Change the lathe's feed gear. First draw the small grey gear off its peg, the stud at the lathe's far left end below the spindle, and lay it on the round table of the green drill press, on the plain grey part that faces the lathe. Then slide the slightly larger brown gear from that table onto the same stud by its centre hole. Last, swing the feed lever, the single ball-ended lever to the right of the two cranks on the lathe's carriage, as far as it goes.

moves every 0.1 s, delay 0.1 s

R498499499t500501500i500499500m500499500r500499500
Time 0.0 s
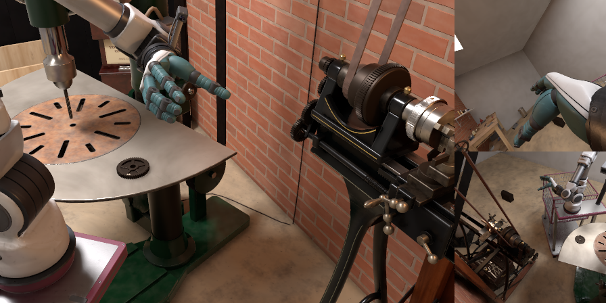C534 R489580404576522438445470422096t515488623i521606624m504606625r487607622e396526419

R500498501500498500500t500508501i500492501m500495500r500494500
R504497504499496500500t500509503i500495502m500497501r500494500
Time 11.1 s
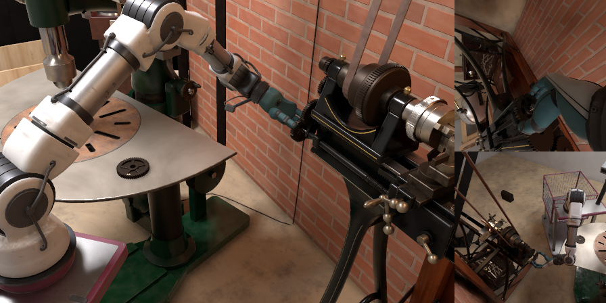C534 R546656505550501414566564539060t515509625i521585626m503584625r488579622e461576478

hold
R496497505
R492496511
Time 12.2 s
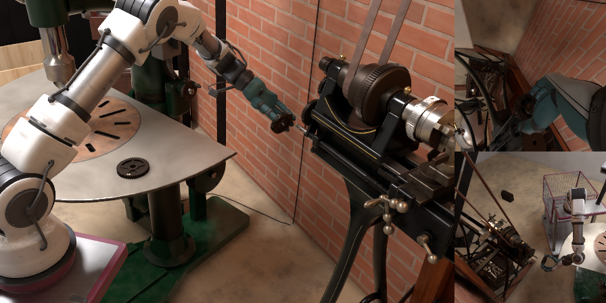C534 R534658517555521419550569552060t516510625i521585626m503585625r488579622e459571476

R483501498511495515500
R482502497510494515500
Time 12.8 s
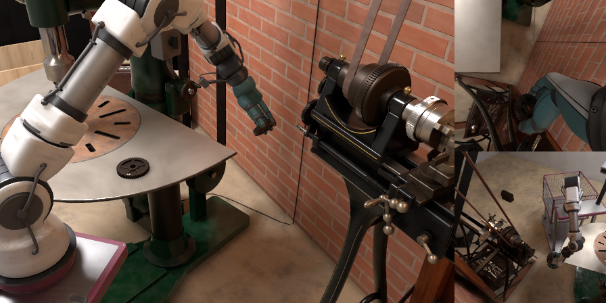C534 R522661517551555434520566572060t515510625i521585625m503585625r488579622e461560460

R471499499511494514500
R470500499511494514500
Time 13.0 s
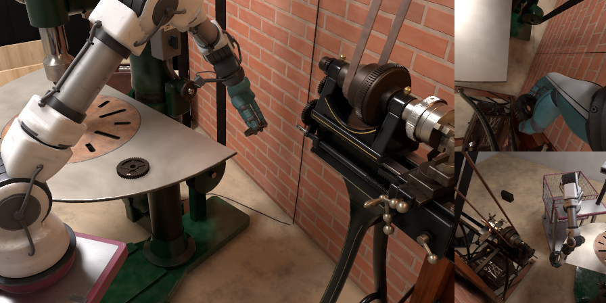C534 R516662517548566442510562578060t515510625i521585625m503585625r488579622e462557454

R467500499511494514500
R465500499511494513500
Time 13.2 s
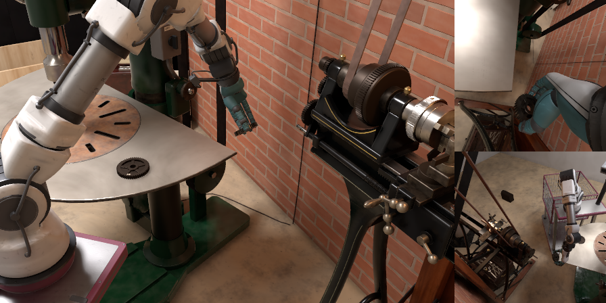C534 R509663517543575449500556583060t515510624i521585625m503585625r488579622e462554448

R461499500512494513500e508495472
R459500500512494514500
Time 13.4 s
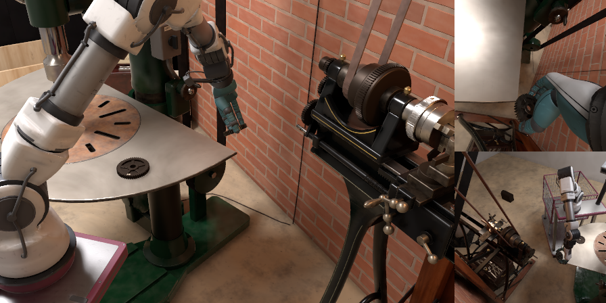C534 R501663518538582458491549587060t515510624i521585625m503585625r488579622e463552443

R456500500512494514500
R455500501511494513500
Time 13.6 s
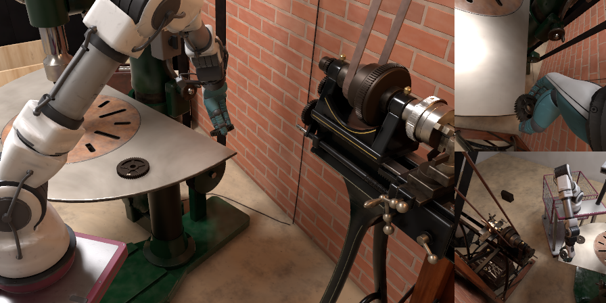C534 R493664518531589467482540590060t515510624i521585625m503585625r488579622e465551437

R453499501512494513500
R453500501512494513500
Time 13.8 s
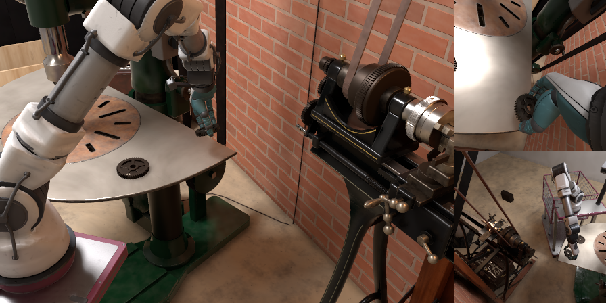C534 R482665519524594476475530592060t515510624i521585625m503585625r488579622e466551432

R453500501512493513500
R453501501512493513500
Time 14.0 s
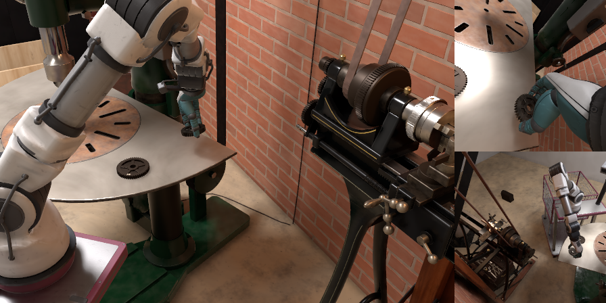C534 R472665520516598485468519593060t514510624i521585625m503585625r488579622e468552427

R459505501511494512500
R466511501509495510500
